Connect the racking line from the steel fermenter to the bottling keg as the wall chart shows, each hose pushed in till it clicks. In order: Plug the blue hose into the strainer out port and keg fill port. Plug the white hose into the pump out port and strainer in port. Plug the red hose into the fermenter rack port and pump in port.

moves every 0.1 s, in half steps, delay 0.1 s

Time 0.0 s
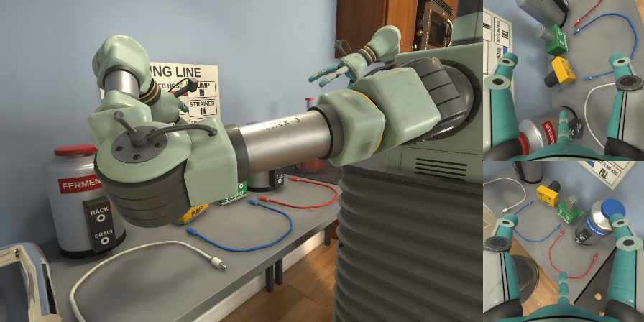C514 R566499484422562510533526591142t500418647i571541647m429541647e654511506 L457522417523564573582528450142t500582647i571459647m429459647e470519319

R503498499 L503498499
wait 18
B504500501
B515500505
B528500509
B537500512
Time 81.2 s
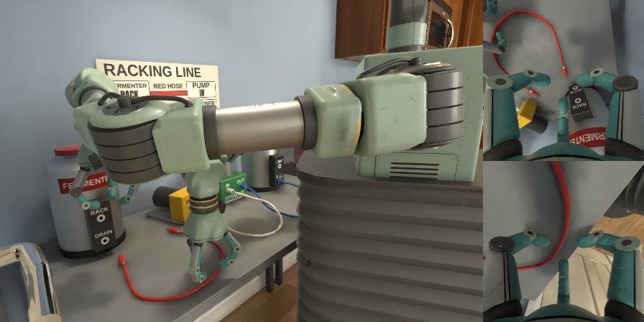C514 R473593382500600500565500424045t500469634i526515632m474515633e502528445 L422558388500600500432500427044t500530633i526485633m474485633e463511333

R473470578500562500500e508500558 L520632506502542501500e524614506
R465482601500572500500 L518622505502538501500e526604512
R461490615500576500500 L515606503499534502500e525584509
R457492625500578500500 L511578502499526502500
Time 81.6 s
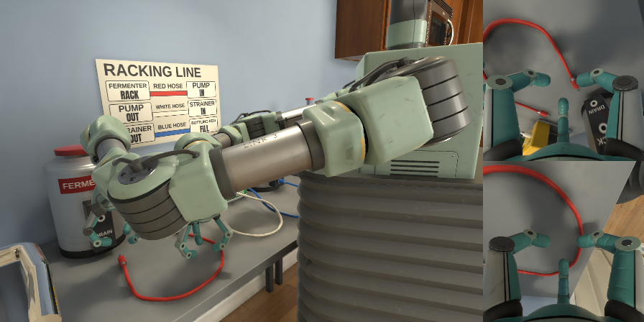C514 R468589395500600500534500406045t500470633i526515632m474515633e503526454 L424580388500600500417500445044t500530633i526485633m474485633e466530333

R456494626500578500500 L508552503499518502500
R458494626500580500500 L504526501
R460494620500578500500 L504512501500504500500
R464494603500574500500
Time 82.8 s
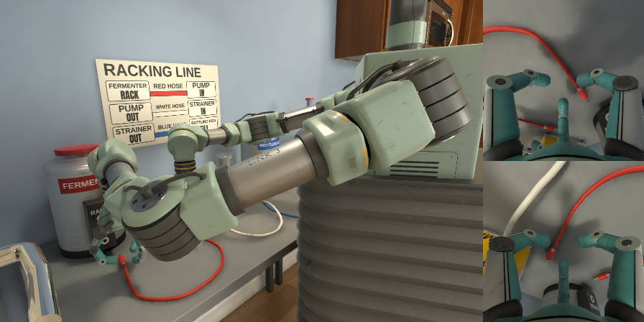C514 R454587432500600500448500415045t500470633i526515632m474515633e510528476 L425590389500600500411500454044t500530633i526485633m474485633e469539334

hold
R502496501
hold
L503496502
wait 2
R499506502500498500500t500506500i496498501m504497500 L501502506500498500500t500494500i495502500m504503500
R493516503500496500500t500508500 L496510509
R486534507500494500500t500506500i496498500m504497500 L492524516500494500500t500494500i495502500m504503500
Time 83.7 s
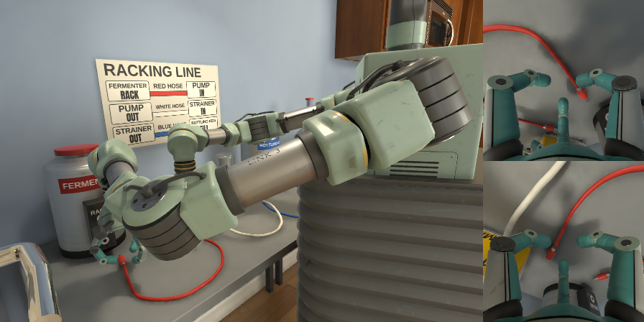C514 R454588432500600500449500414040t500472633i525514633m475514633e510528476 L425590389500600500411500454040t500527633i525486633m476486633e469539334

R479546510500492500500t500504500i495497500m505497500 L490534520502492501500t500496500i496503500m504503500
R479554510500490500500t500501498i495497497m505498498 L488540518500490500500t500500499i497502498m503502498
R480552509t500501500i497498500m503499500 L490542515499492502500t500496497i492505495m508505495
R490544505499494502500t500502498i495497497m505497497 L495538511t500501500i498501499m502501499
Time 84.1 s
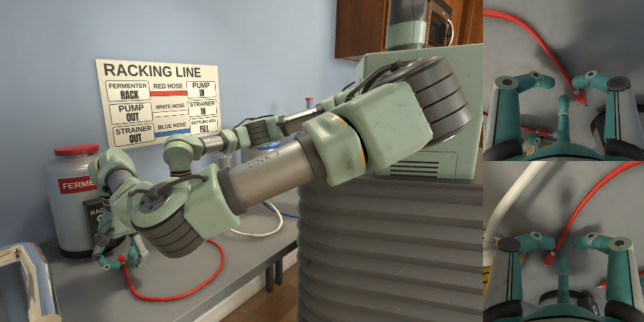C514 R450596433500600500453500412029t500478632i519511632m481511632e509531472 L423596392501600500414500450030t500523632i520489632m480489632e470541339

R496534502t500506497i491495495m509494495 L500532507501498503500t500497499i494503498m506503498
R501524503t500500499i498499500m502499500 L502522501t500500502i503498503m498498503
R502516501502500501500t500498501i503502502m497502502e498500489 L503514499t500500501
Rt500497503i506503504 L503506499
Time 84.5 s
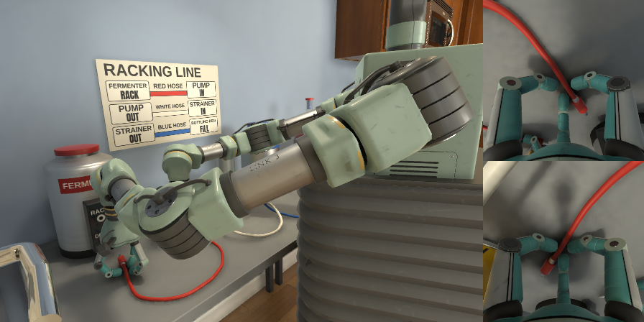C514 R449602434500600499454499411018t500480630i514508630m486508630e510535470 L422602393500600500414500448023t500521632i516490631m484491631e471544342

L503500502500500500500m498499501
Rm497502502 Lm498499501
Ri503501502 Lt500501501
Rt500498502m498501502 Lm497499501
Ri503502502m497501502 Li502499501
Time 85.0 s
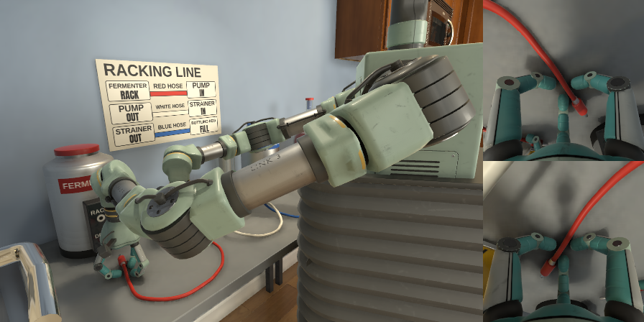C514 R449602434500600500454500411026t500479632i518510632m482511632e509534469 L422603393500600500414500448026t500522632i518489632m482489632e471544342

Rt500505501i497498501m503498501 Lt500495501i497502501m503502501
hold
Rt500505500i496498500m504498500 L503500499
R503502499t500504500i496498500m504498500 L503500499t500496500i496502500m504502500
Rt500504500i496498500m504498500 Lt500496500i496502500m504502500
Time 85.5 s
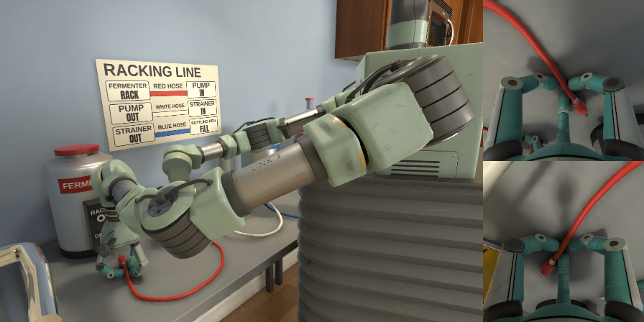C514 R449602434500600500454500411018t500484632i515509632m485509632e509534469 L422602393500600500414500448019t500517633i515491632m485491632e471544342

Ri496498500m504498500 Li496502500m504502500
Rt500504500i496498500m504498500 Lt500496500i496502500m504502500
Rt500499500i495498500m505497500 Lt500496500i496503500m504503500
Ri499500500 Lt500500499i495503500m505503500
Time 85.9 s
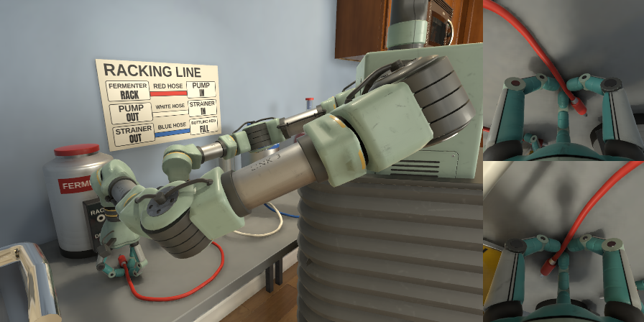C514 R449602434500600500454500411014t500486633i513508633m487508633e509534469 L422602393499600500414500448013t500514633i513492633m488492633e471544342

Rt500505496i493496495m507496495 Li499501499
R503500502t500511493i488493490m512493490 L504500501t500494496i492504495m507505495
R503494502t500515490i483490485m516491485 L503494499t500488493i487507490m512507490
R506482502i485490487 L504482498t500484490i483510485m516510485
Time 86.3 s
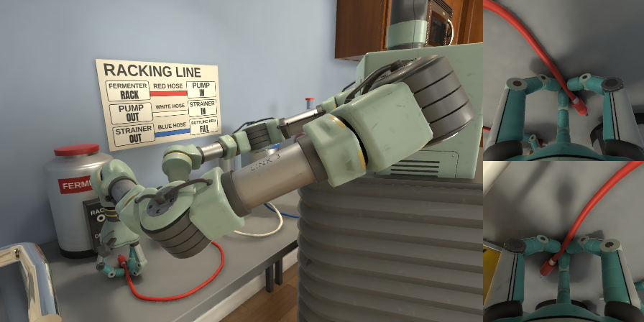C514 R449603434500600500454500411008t500487632i510507631m490507631e509534469 L422602393500600500414500448010t500514633i511493632m490494633e471544342

R510468499t500513492m514490487 L506466499
R520452499m514490488 L508448498i486510487
R533438497 L510432495
R547428497 L512418493500498500500i488511489
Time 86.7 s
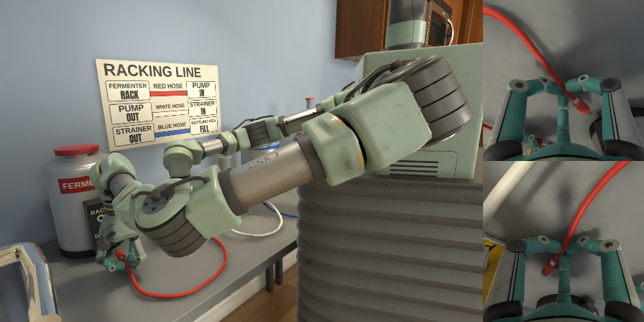C514 R450597434500600500454500411007t500488631i510507631m491507631e509532472 L422597393500600500414500448006t500512632i507492630m491494631e470542341

R560420496 L514406493
R565422495 L515408491
R563430496 L515416491
R552446498 L513432492
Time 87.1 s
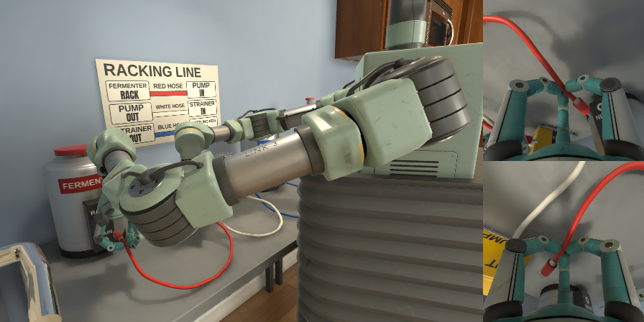C514 R460585433499600500454500411007t500488631i510507631m491507631e511526480 L424583392499600500415500448006t500512632i507492630m491494631e468535336

R537460498 L510452495
R524474499 L507470497
R514486500 L504482501
L503490499
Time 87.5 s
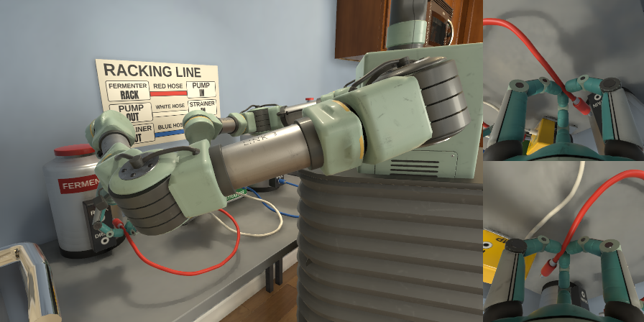C514 R466579432500600500454500411007t500488631i510507631m491507631e513522485 L426575391500600500415500448006t500512632i507492630m491494631e466529334

R504496501
hold
hold
hold
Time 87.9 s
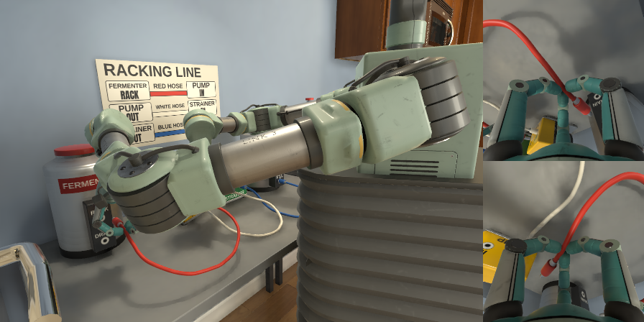C514 R466578432500600500454500411007t500488631i510507631m491507631e513522485 L426574391500600500415500448006t500512632i507492630m491494631e466528334

R510496507 L501496496498498499500
R519498515 L498494489497496498500
R534500532500498500500 L492494487497494498500
R549502546 L485494490497494498500
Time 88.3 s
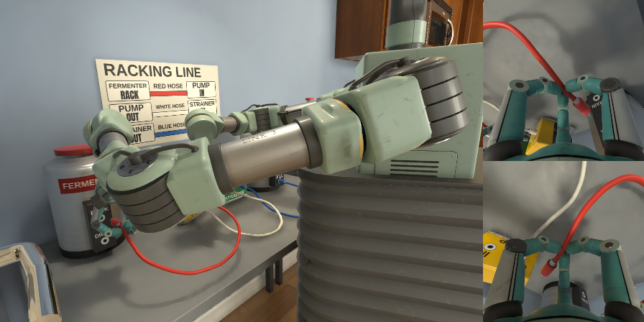C514 R467578434500600500454500411007t500488631i510507631m491507631e513522486 L425574389501600499416500446006t500512632i507492630m491494631e466528334

R561508564500496500500 L481496497497496498500
R570516576498496499500 L478498505497496498500
R567528584498494499500 L482500510
R560536584 L488500511
